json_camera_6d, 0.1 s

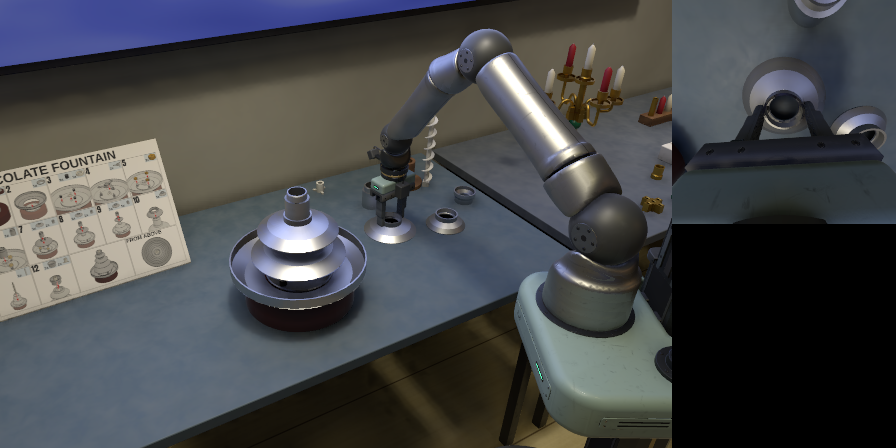R 141 -18 1570, -1 84 55, 79 -33 52, 57. Base. Camera 874, 1 -84 -54
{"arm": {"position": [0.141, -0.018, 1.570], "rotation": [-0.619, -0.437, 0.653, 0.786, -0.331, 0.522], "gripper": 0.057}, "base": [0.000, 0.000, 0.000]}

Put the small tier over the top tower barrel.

{"arm": {"position": [0.140, -0.022, 1.567], "rotation": [-0.619, -0.437, 0.653, 0.786, -0.331, 0.523], "gripper": 0.044}, "base": [0.000, 0.000, 0.000]}
